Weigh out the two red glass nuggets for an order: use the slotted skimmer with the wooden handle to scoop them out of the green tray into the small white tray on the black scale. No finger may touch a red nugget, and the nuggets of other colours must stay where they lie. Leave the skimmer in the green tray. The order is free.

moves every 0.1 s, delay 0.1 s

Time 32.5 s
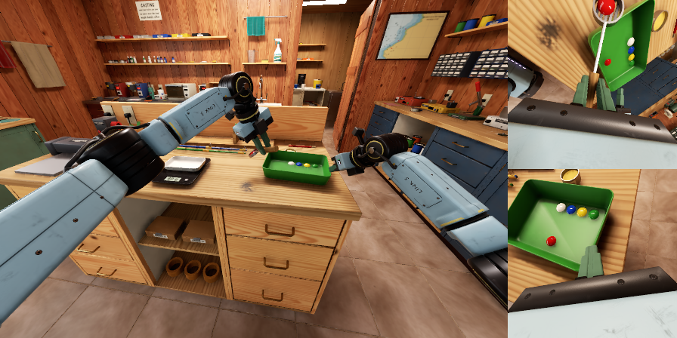C529 R571576391481570568596500527000e600561285 L507551385539589522571455554016e442529319

L452501506500497497500
L453500505499496498500
L453501505499496498500
L453500506500496497500
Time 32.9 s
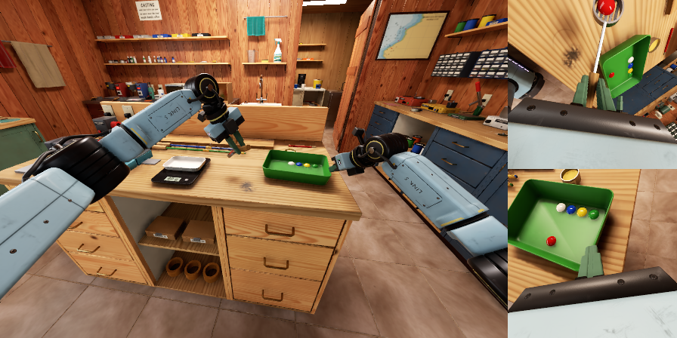C529 R571576391481570568596500527000e601561285 L486551387542588523566453558016e424533318

L452500506500497497500
L453500506500497498500
L453500506500496498500
L454500506499496497500
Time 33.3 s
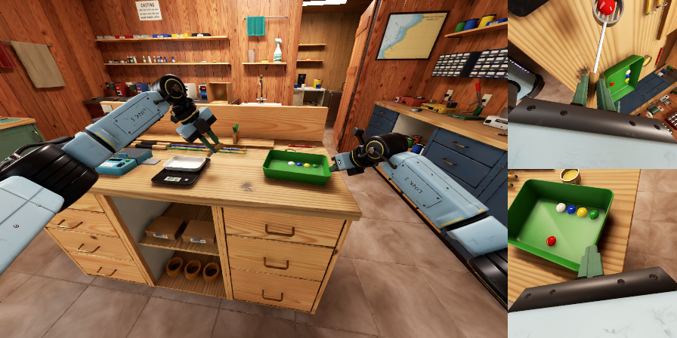C529 R571576391481570568596500527000e601561285 L465551389544586526561450561016e411535314

L455501506499496496500
L461501505500495493500
L468501505500494490500
L477500504499494486500
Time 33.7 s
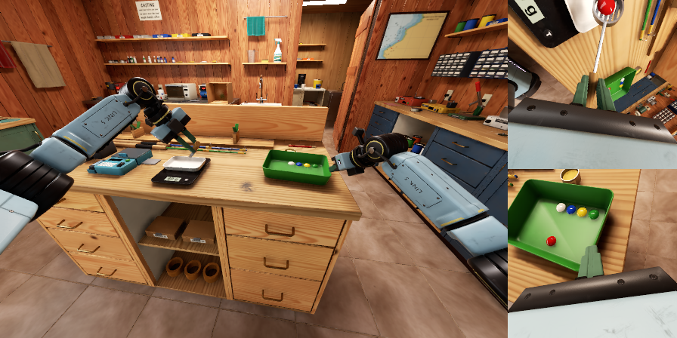C529 R571576391481570568596500527000e601561285 L446552391550582528552446566016e402536309

L484500504499494484500
L486500504500493483500
L486500503500493483500
L486500502500494483500
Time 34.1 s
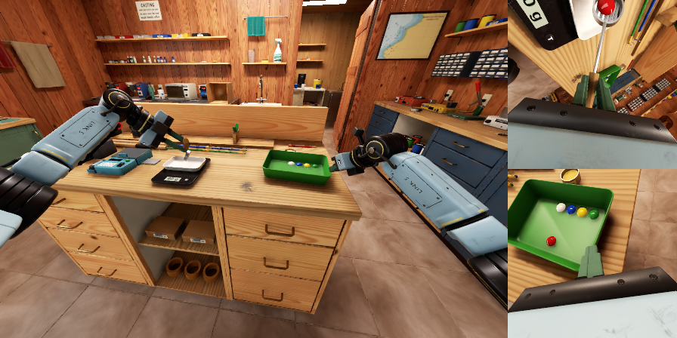C529 R571576391481570568596500527000e601561285 L439552393566568533531436570016e396541305

L486500502500495483500
L486500501500496483500
L486500501501496482500
L486500500501497482500
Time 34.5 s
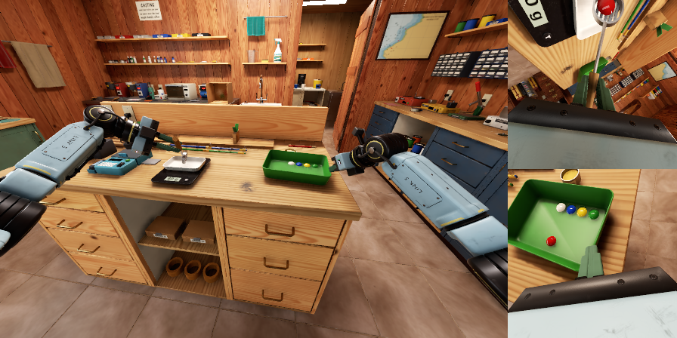C529 R571576391481570568596500527000e601561285 L432552393580546539505430571016e390549300

L485500499501498482500
L483500499502498482500
L483501499502499483500
L483502498502499483500
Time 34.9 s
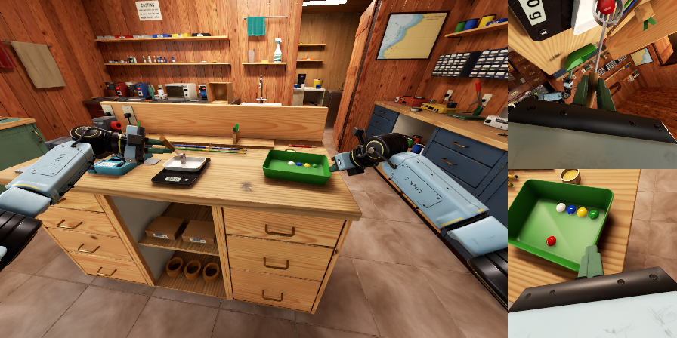C529 R571576391481570568596500527000e601561285 L425552393589522541485430570016e389555297

L485502498503499483500
L487502498503500486500
L491502499502500490500
L496501500500500495500
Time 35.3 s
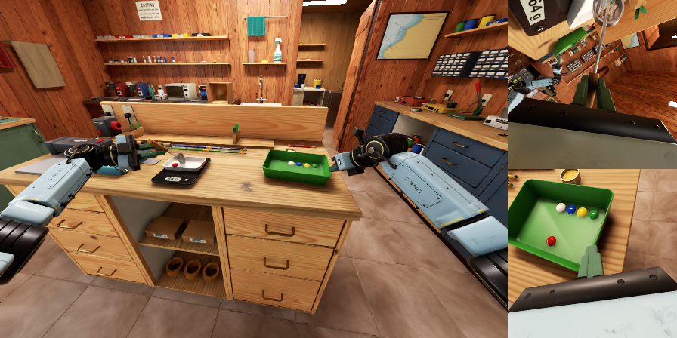C529 R571576391481570568596500527000e601561285 L420553392591502542471432567016e390559297

hold
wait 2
L500500500
hold
L502497500501502501500
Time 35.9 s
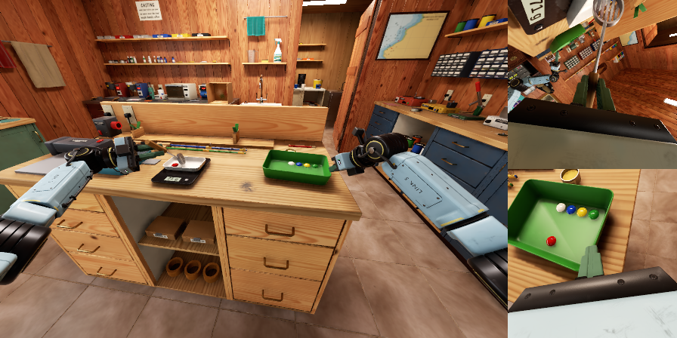C529 R571576391481570568596500527000e601561285 L419553392591500542469433568016e391559297

L507493498501505504500
L514488497502508507500
L520484496502511510500
L528484496502512510500
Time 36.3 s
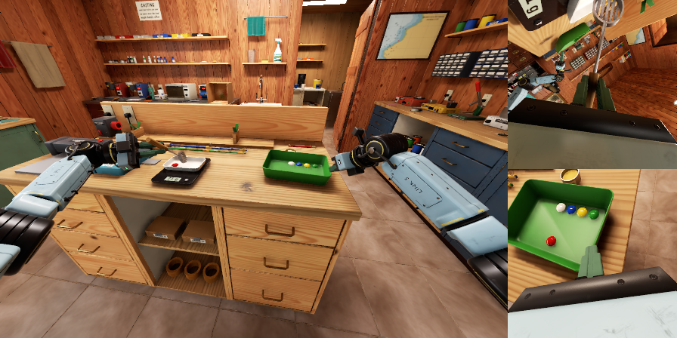C529 R571576391481570568596500527000e601561285 L423550391594506533480430568016e394553302

L538487496502511509500
L546491496501508507500
L550495496501506504500e510510504
L552497497501504503500e512513504
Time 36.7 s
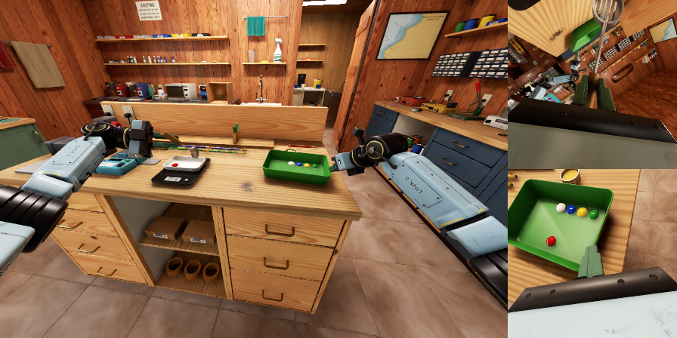C529 R571576391481570568596500527000e601561285 L438544389596518521498427568016e397550305

L553498497500503502500
L552498497500503502500
L552499497501504503500
L552498497501504503500
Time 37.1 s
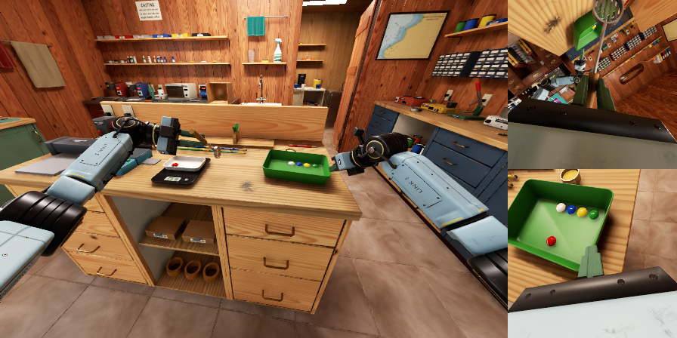C529 R571575391481570568596500527000e601561285 L463543387596522515506426567016e405555308

L553498497500503502500
L552498497500503502500
L552498497501503503500
L552499497501503503500
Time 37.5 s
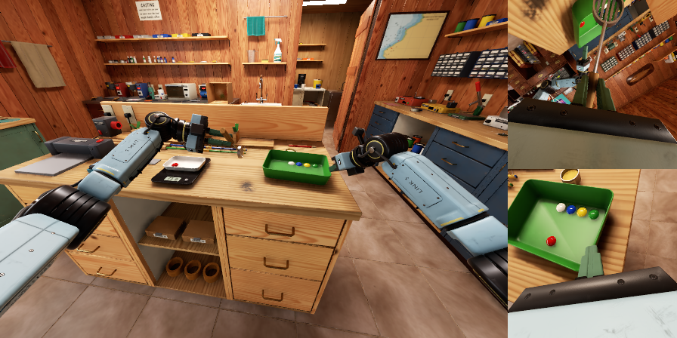C529 R571575391481570568596500527000e601561285 L486542386596526510513426566016e415554313

L553500496500502502500
L552501495500502501500
L552503492500502501500
L551506491
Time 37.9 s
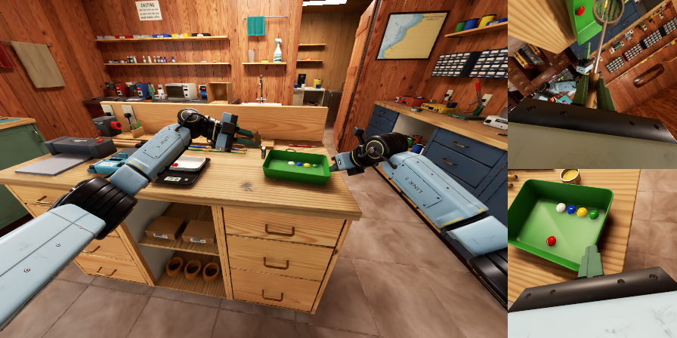C529 R571575391481570568596500527000e601561285 L510543384596529507518426565016e428552316

L550509489500500501500
L548513488
L546518489
L539520491
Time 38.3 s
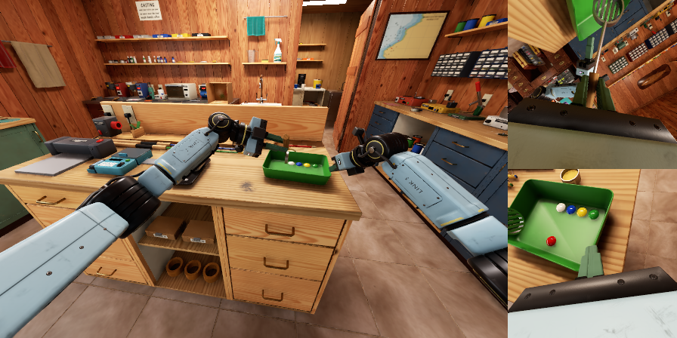C529 R571575391481570568596500527000e600561285 L529546380595530506519426565016e436553317

L528517493
L516513496
L507507499
hold
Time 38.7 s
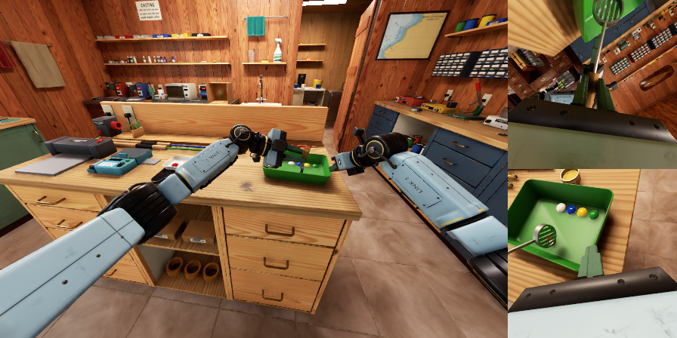C529 R571575391481570568596500527000e601561285 L542554376595530506519426565016e444557316

L500499500
hold
hold
L500500500
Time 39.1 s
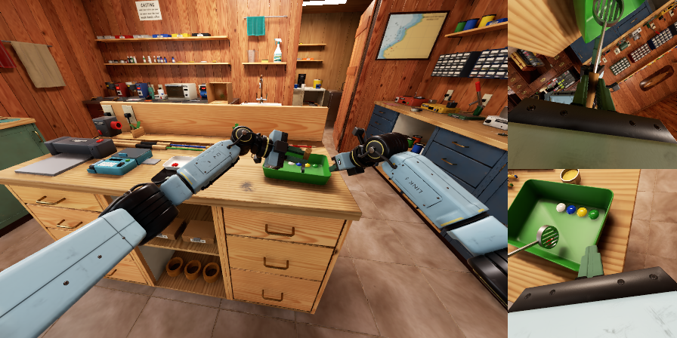C529 R571575391481570568596500527000e601561285 L542554376595530506519426565016e444557316

R500501500
R500498500
R498497501
R495498502
R495501501
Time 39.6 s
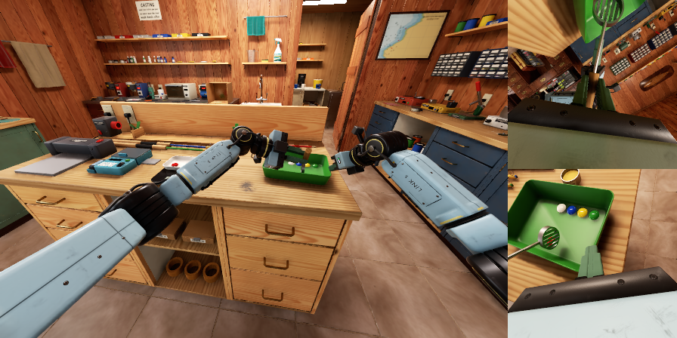C529 R570575392481571568596500527000e600560286 L542554376595530506519426565016e444557316

R497506500
R499507500
hold
hold
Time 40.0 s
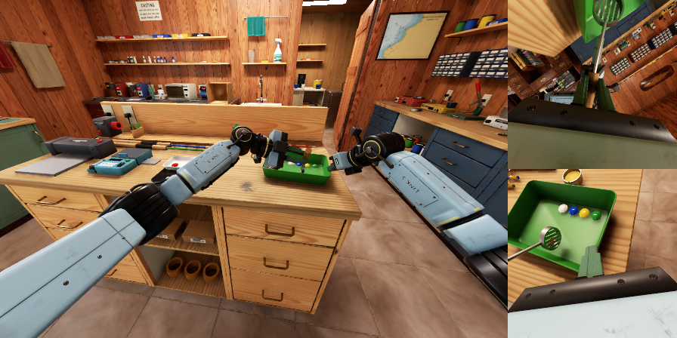C529 R570575392481570569596500527000e600561286 L542554376595530506519426565016e444557316

hold
hold
L500507501500500499500
L499513501500499498500e501513496
L500514500
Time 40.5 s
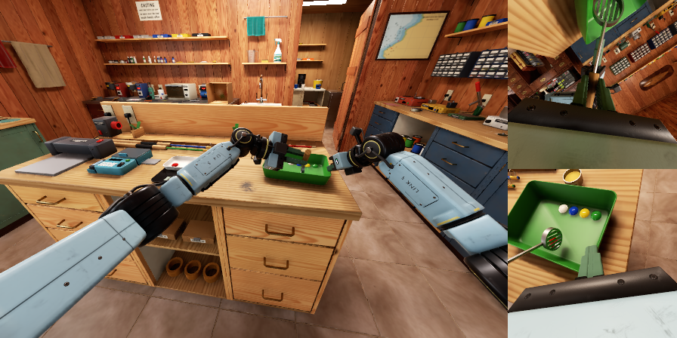C529 R570575392481570569596500527000e600561286 L542556376595529506518426565016e444557316

L499511500
L491506503
L481502506
L474500508
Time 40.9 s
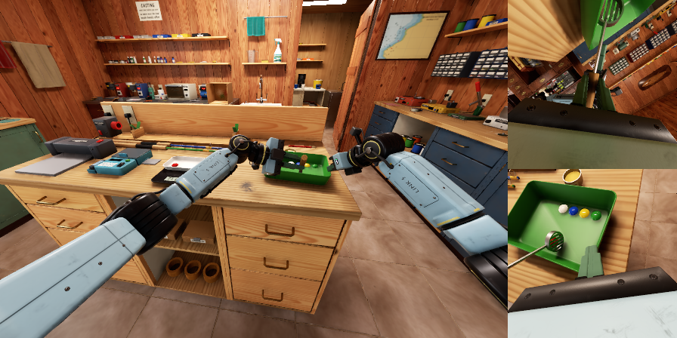C529 R570575392481570569596500527000e600561286 L539559377596528507517426565016e443562314

L472500509
L471500508
L469501509
L469501509
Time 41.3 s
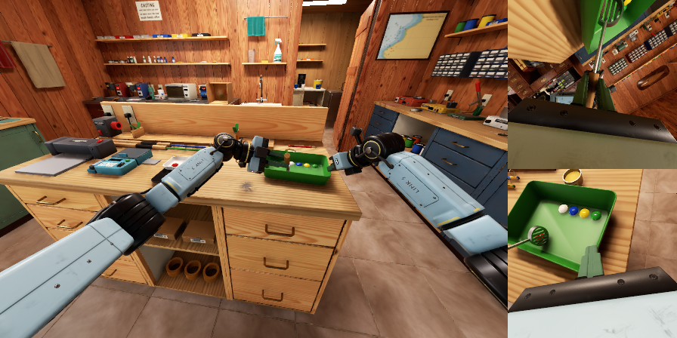C529 R570575392481570569596500527000e600561286 L527559380596528507517426565016e436562314

L472500508
L478500507
L485500505
L490501503
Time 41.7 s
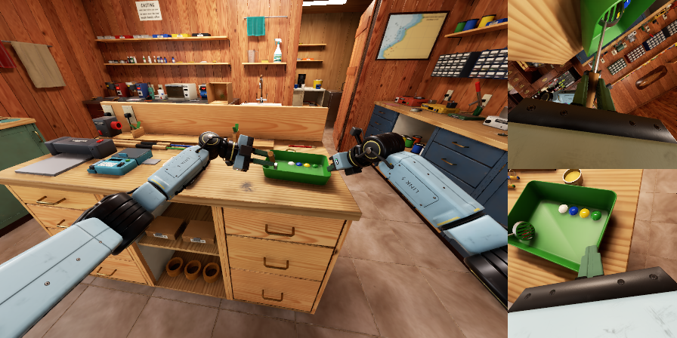C529 R570575392481570569596500527000e600561286 L515560384596528507517426565016e430561314

L492500502
L494500502
L495499503
L496497503
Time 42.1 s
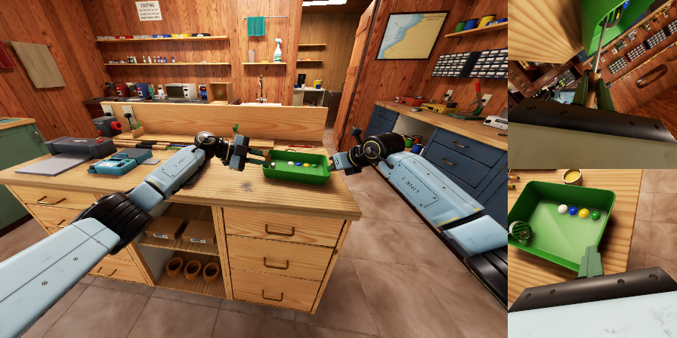C529 R570575392481570569596500527000e600561286 L513559384596527506517426565016e429561314

L497495502
L497494503
L495494503
L495498502
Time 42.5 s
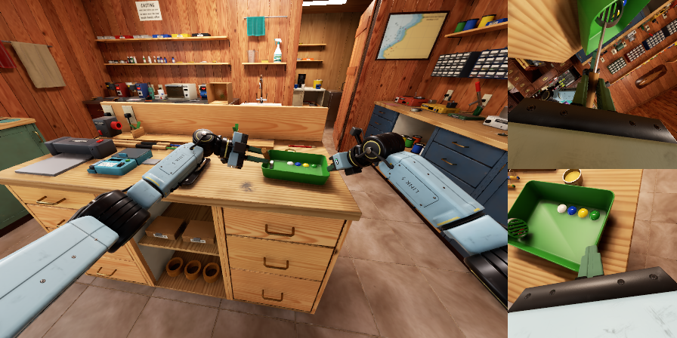C529 R570575392481570569596500527000e600561286 L512557384596528507517426565016e428560314

L495505501
L494508502
L493507503
L494504502
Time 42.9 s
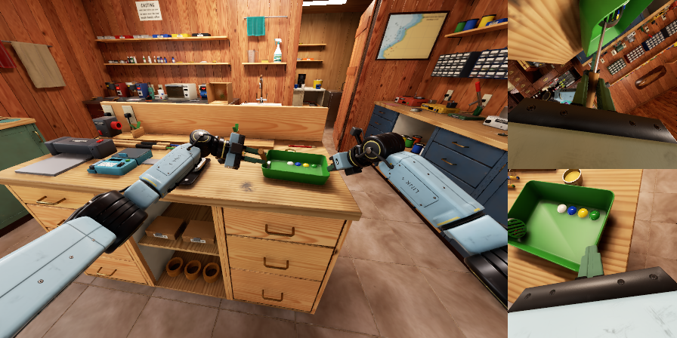C529 R570575392481570569596500527000e600561286 L509559385596528507517426565016e427560314

L495502502
L496498502
L497495502
L498493501
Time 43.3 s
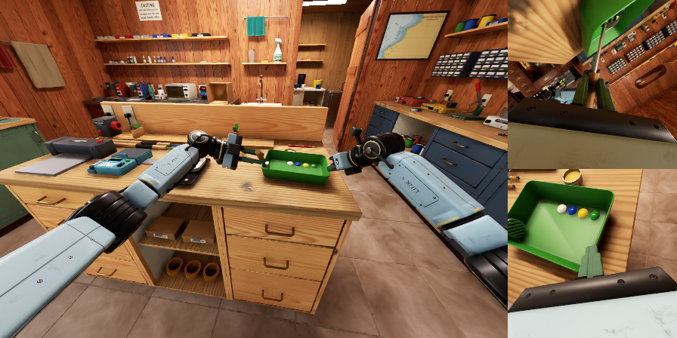C529 R570575392481570569596500527000e600561286 L507559385596528506517426565016e427560314

L498494502
L498500502
L498505502
L498507501
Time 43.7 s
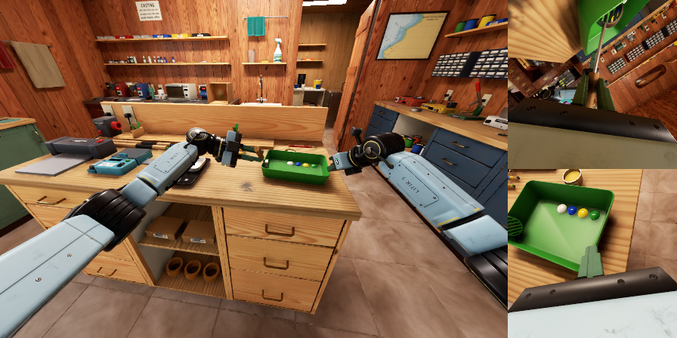C529 R570575392481570569596500527000e600561286 L506558386596528507517426565016e426559314

L499505500501500501500
L505503499502500506500
L512501498503501513500
L517500496504501516500
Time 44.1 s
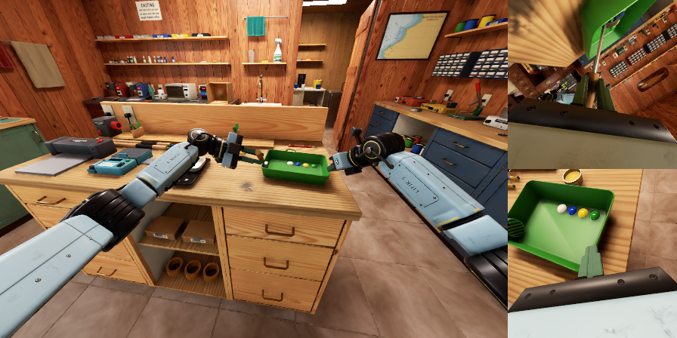C529 R570575392481570569596500527000e600561286 L508559385592537508525426563016e426557315

L518501495504501517500
L518500495505500518500
L519498496505500518500
L520497496504501518500
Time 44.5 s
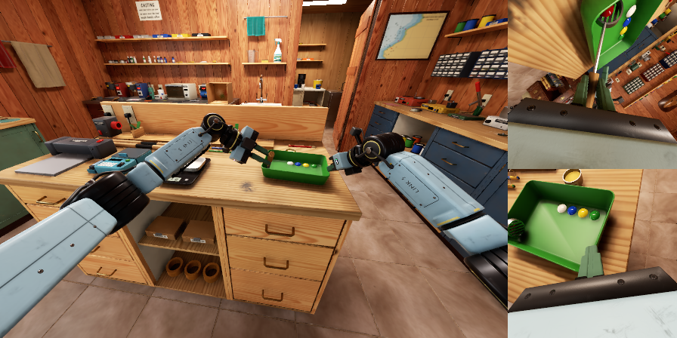C529 R570575392481570569596500527000e600561286 L515559383581557511541430559016e429550317

L520496495504501518500
L521495495504500517500
L521494495504500517500
L520494495505501518500
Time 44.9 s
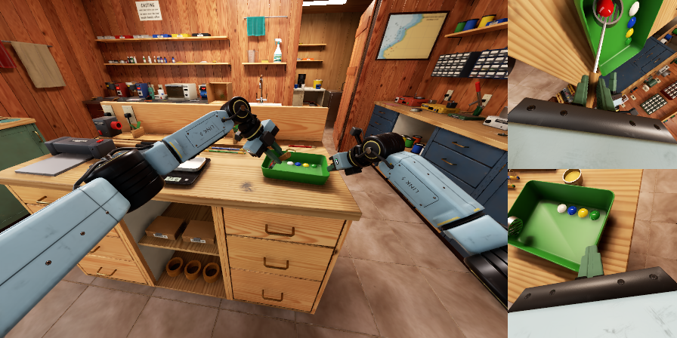C529 R570575392481570569596500527000e600561286 L524557381563576515559440555016e440539319

L518495496505501517500
L511497498503500510500
hold
hold
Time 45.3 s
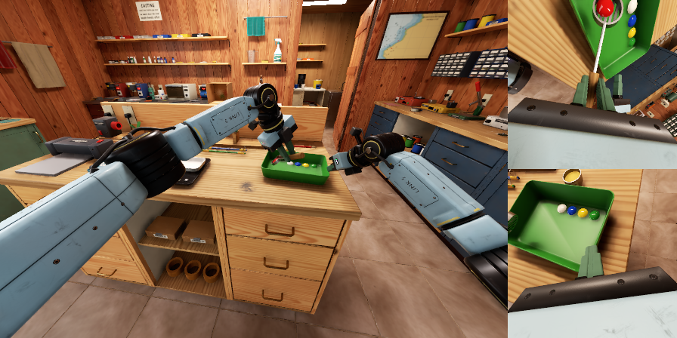C529 R570575392481570569596500527000e600561286 L529555380547586519570450552016e453529318

hold
hold
hold
L502498500501500503500
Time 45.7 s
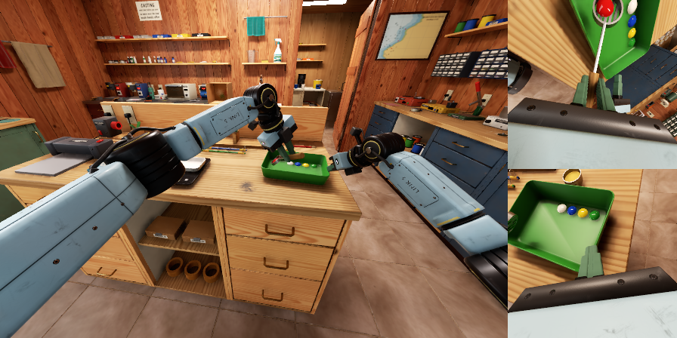C529 R570575392481570569596500527000e600561286 L529555380548586519569450552016e452530318

L503495500501499506500
L501492501502499508500
L494492503503499507500
L481493506502500504500
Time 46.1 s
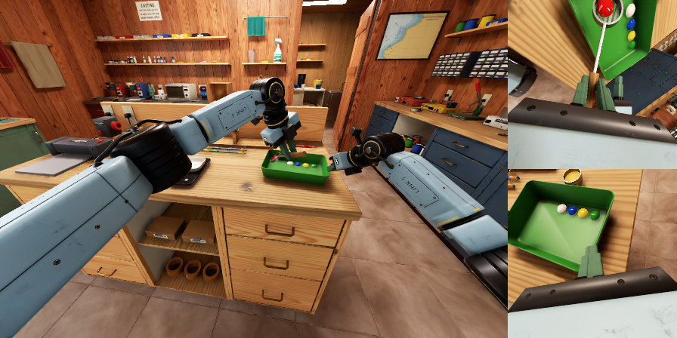C529 R570575392481570569596500527000e600561286 L529552380539589522573455551016e457525317

L469496508
L460497509500499499500
L457498509500498498500
L455499508499497498500
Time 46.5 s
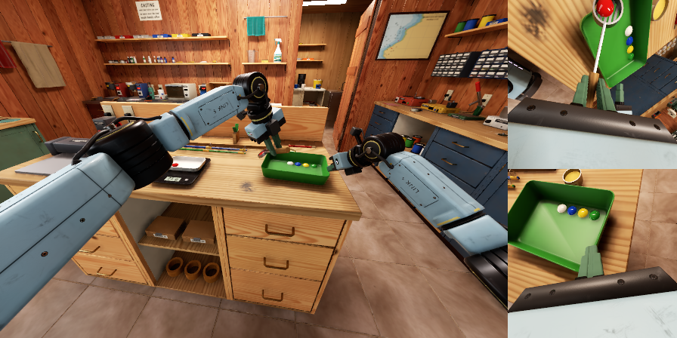C529 R570575392481570569596500527000e600561286 L515550383538589523573455552016e447525318

L453500506499497497500
L452500505499496497500
L452501506500496497500e462511496
L453501506500496497500
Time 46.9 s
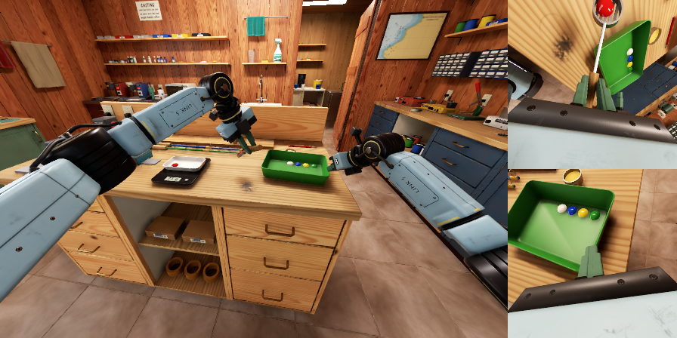C529 R570575392481570569596500527000e600561286 L495550386541588524568453556016e429529318

L453501506499495497500
L452501506499495497500
L453501506500496498500
L453500506500496497500
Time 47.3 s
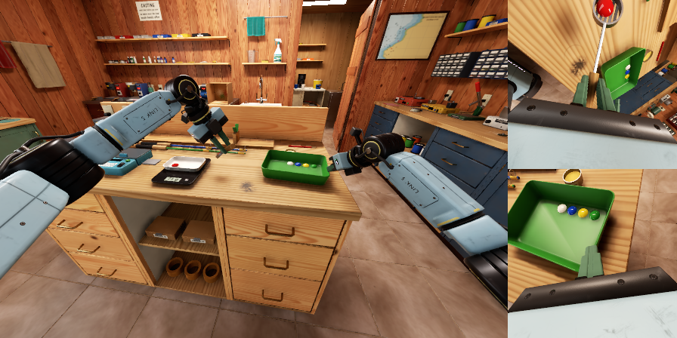C529 R570576392480570569596500527000e600561286 L473551388544586527562450561016e414533315

L455500506499496496500
L460501505499495494500
L466501505499494491500
L474500505499494487500
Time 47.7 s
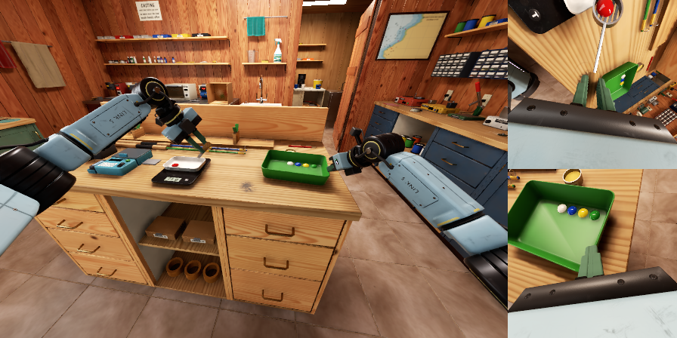C529 R570576392480570569596500527000e600561286 L455552390548583529553446565016e403535310

L481500505499493484500
L485501504500493483500
L486501503500494483500
L486500503500494482500
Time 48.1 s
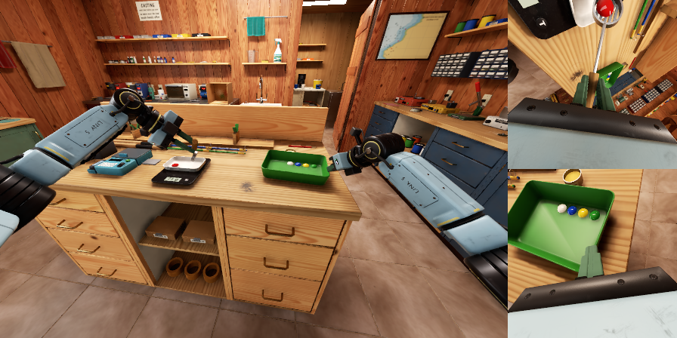C529 R570576392480570569596500527000e600561286 L447552391564569534532436570016e395540305

L486500503500494482500
L486500502500495482500
L486500501500496482500
L485501501501497482500
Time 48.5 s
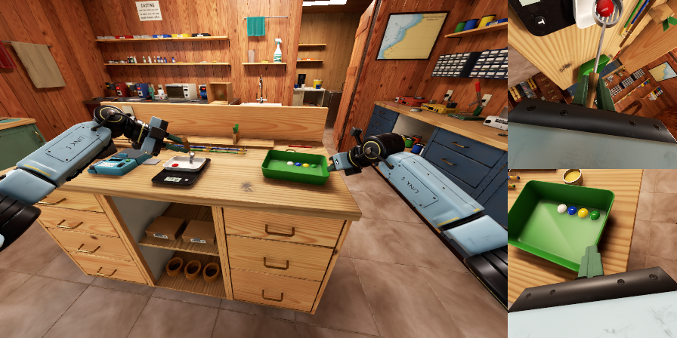C529 R570576392480570569596500527000e600561286 L440552392578549539508431571016e389547300

L484501500501498482500
L484501499501498482500
L484501499502499482500
L484502499503499483500
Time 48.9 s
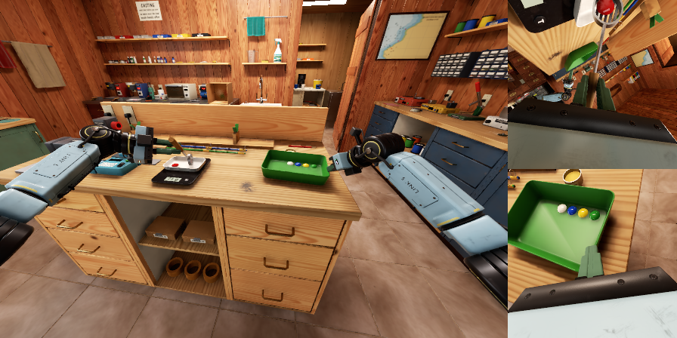C529 R570576392480570569596500527000e600561286 L434552392587526542487430570016e387554295

L484503499503500483500
L486502499502500486500
L490502499501500490500
L496501500501500495500
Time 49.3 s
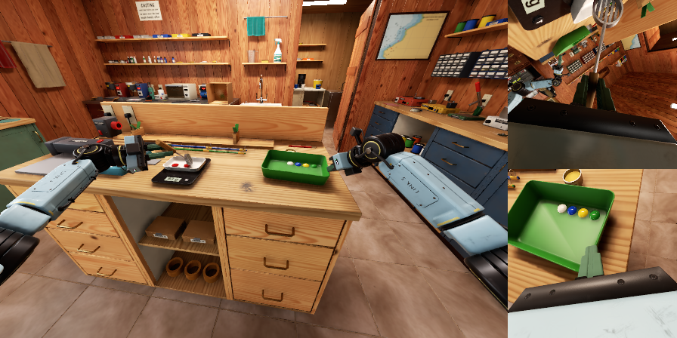C529 R570576392481570569596500527000e600561286 L427553391591504542471433568016e387560294

L500501501500500498500
hold
L500500500
R501505500 L501499500500500501500
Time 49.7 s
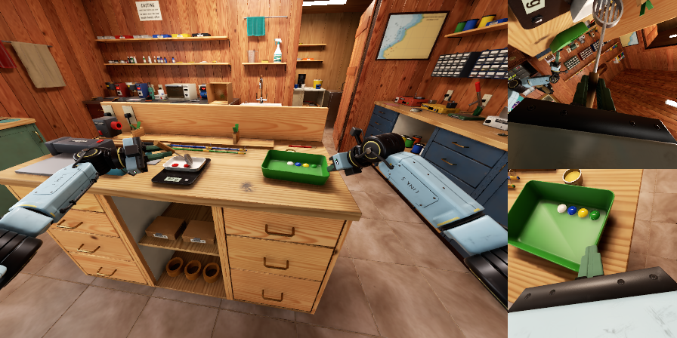C529 R570576392481570569596500527000e600561286 L427553391591501542469433568016e388562294

R501500500 L506493499501501504500
R500494499 L513485499502502508500
R499488494 L520479498502503513500
R498485488 L525478496502503516500
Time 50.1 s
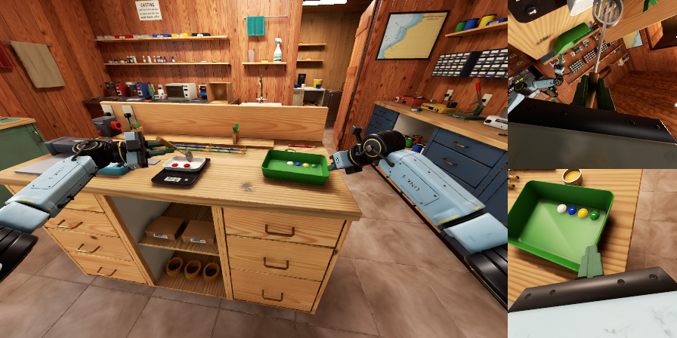C529 R570574391481571568596500527000e600560286 L430549390591508541476430567016e387559293

R498486485 L526485495503503518500
R497488485e506502496 L525493496503504518500
R495489485499500500500 L525500496503504517500
R494489484499500499540 L525504496503504517500
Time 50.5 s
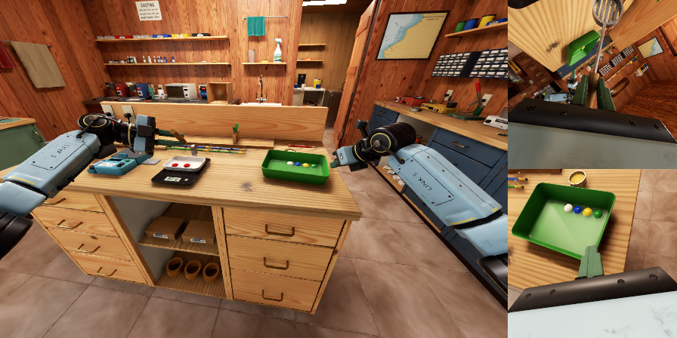C529 R568567384481571568596500527000e603560284 L443544388587533537502423564016e387550297

R493489484498499499540 L525505495503504517500
R490492484498499500539 L524506495502504517500
R488494485497499500500 L523508496502504518500
R486495486497499499500 L523509495503504518500
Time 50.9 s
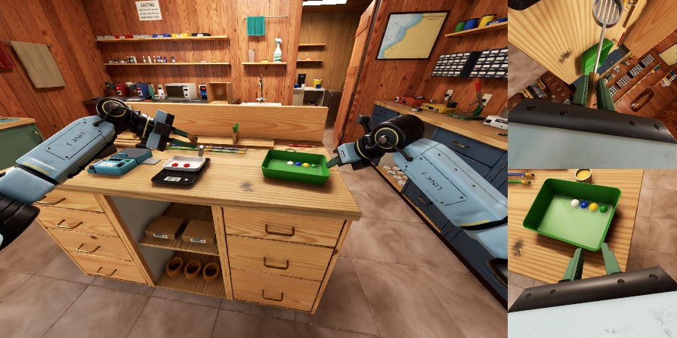C529 R565564378481573566596500528041e605559283 L452546387579551534523424561016e389546300

R484495487496498499500 L523509495503504517500
R482496488496498499500 L522509495503504517500
R481496489496498498500 L521509495503504517500
R481497490496498498500 L521509495503504517500
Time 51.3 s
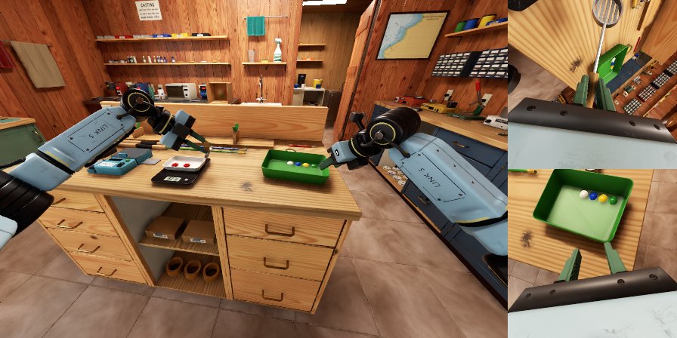C529 R558562372481577561595500530044e604558284 L461550385564569533546431556016e394542304

R480498490495498499500 L520510495502504518500
R480498491495499499500 L520511496502504518500
R480498491496499499500 L519511496503504517500
R481498491496498499500 L518511495503504517500
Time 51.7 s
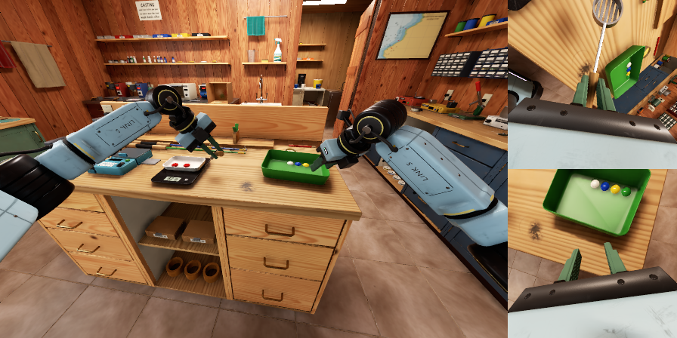C529 R548560367481581555595500532044e599555288 L471555383543584533568446549016e403537310

R484498493496498499500 L518511495503504517500
R489499495497499499500 L518512495503504517500
R494500497 L517513496503504518500
L516515496503504518500
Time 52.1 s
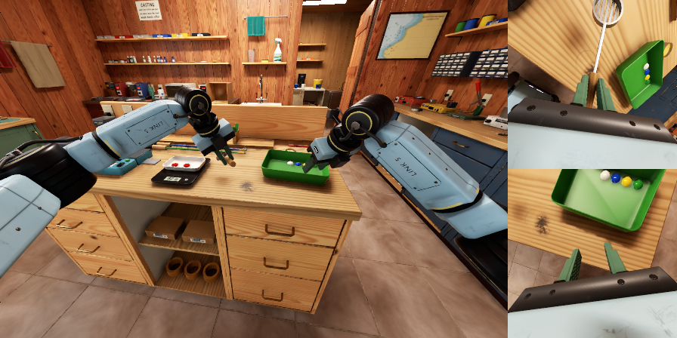C529 R543560365482584551594500534044e596554291 L479560381521591535583464543016e413533314

L517520495503504517500
L517526495503503517500
L517531495502503517500
L517533496502503515500
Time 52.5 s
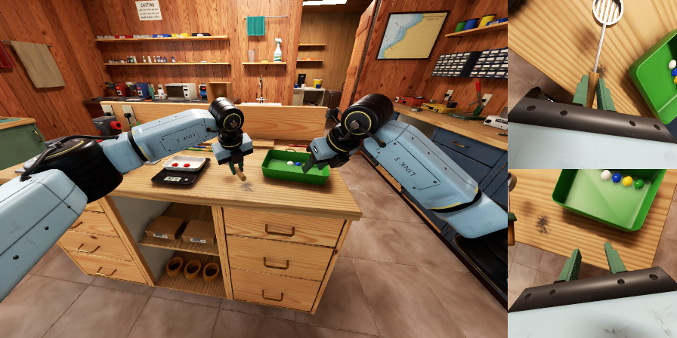C529 R543560365482584551594500534044e596554291 L485569379501592538591483538016e422533317

L514532496502503512500
L510528497502503509500
L505520498501501506500
L502513499500500503525
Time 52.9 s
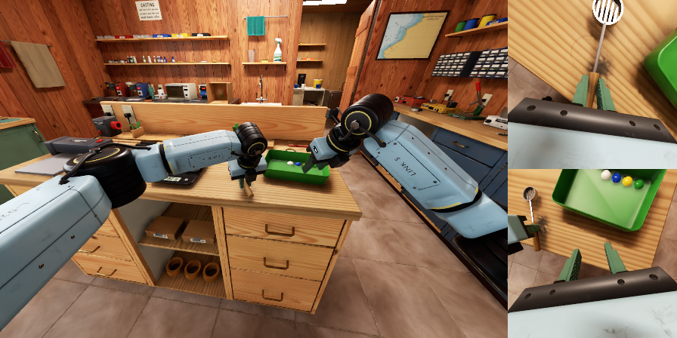C529 R543560365482584551594500534044e596554291 L491582378487590541594498535016e432537319

L501506499
hold
L500500500
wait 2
L496490500500501500500
